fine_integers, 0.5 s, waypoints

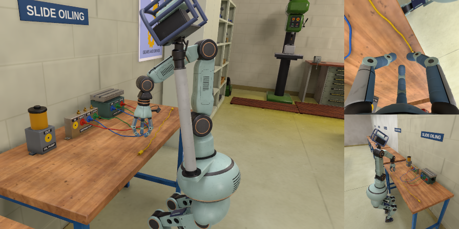R 173 205 85, 1 6 -100, -61 79 5, 27, tips 0 -22 147, 19 10 147, -18 11 146. Base. Camera -528 1111 575, 48 -82 -32, -85 -52 5
17258,20465,8534,-10018,29472,903,2691,0,-2170,14657,1875,1049,14691,-1813,1093,14625,0,0,0

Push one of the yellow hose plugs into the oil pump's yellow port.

13826,23710,7856,-11927,28972,587,2655,0,-2186,14655,1852,1026,14679,-1797,1093,14629,27,12,5
